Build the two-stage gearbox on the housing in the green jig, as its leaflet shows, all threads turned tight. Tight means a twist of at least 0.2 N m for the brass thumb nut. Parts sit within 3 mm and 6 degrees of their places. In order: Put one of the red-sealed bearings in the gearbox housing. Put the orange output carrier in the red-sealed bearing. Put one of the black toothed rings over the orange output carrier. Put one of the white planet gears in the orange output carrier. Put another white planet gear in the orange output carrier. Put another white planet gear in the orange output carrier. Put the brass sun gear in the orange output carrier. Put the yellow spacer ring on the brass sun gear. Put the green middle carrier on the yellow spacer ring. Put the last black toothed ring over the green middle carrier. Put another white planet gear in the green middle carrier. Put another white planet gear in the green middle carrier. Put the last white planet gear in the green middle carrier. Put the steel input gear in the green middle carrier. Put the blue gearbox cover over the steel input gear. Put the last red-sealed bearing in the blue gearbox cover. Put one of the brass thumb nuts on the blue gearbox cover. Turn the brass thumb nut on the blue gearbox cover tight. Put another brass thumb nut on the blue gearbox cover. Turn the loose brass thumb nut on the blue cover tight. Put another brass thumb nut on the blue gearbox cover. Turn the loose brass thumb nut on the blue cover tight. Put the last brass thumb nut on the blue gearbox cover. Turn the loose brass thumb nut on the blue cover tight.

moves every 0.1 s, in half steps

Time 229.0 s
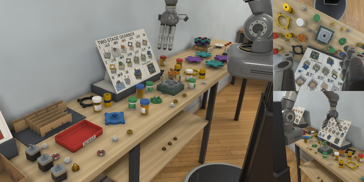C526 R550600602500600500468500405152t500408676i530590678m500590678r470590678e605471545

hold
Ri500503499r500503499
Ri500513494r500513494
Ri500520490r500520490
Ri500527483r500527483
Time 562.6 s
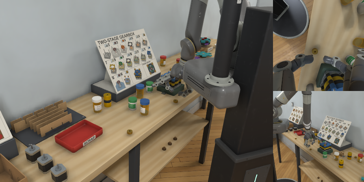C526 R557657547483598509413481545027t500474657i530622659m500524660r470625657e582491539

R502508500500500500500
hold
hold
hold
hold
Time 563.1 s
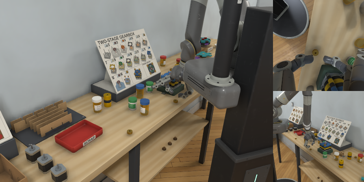C526 R557658547483598509413481545027t500474657i530622659m500524660r470625657e582492540

hold
R502514500500494500500
R504528501500490500500
R506532501500490500500
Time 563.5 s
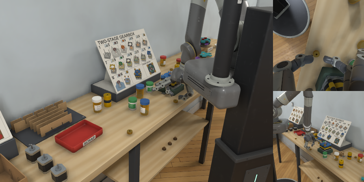C526 R558661547483598508411481541027t500474657i530622659m500524660r470625657e581495542

R504528499500494500500
R502522498
R500518500500498500500
hold
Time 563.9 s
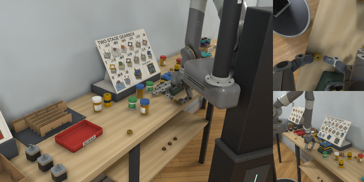C526 R558666547482598507410481538027t500474657i530622659m500524660r470625657e581500547

hold
hold
R500500500
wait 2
Rt500504500i500502498m500496500
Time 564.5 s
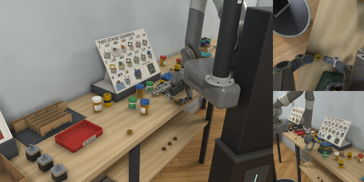C526 R558666547482598507410481538027t500474657i530622659m500524660r470625657e580500547

Rt500505500m500495500
hold
Rt500503500i500503497m500495500
Rt500503500m500495500
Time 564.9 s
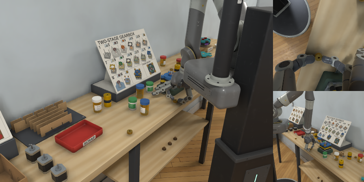C526 R558666547482598508410481538018t500478658i530621660m500520660r470625657e580500547

Rt500498500m500499500
Rt500500499i500503498m500497498r500498502
Rt500502498i500499501m500494497r500493506
Rt500504498i500494505m500493497
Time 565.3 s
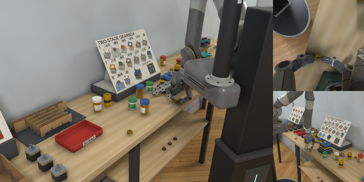C526 R558666547482598507410481538018t500477658i530622660m500519660r470624658e581500547

R500496500i500492506m500494497r500492506
R500492500t500505498i500491507m500492497r500492506
R500490500i500493505r500492506
R500490498i500492505r500492505
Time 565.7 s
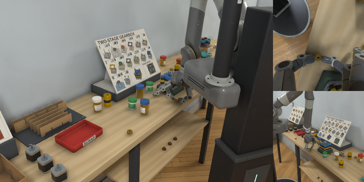C526 R558665547482598508410481538017t500478658i530612667m500518660r470613667e581499546

R500494500i500495503m500492496r500492505
Ri500495503r500492505
Ri500494503r500492505
hold
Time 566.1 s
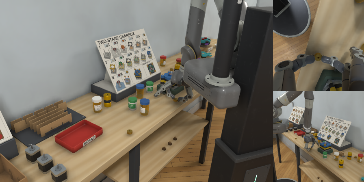C526 R558664547482598507410481538017t500478658i530606671m500518660r470604672e581498545

R500494500
R500476500i500495502r500498501
R498456502500502500500
R496436509500508500500i500495502
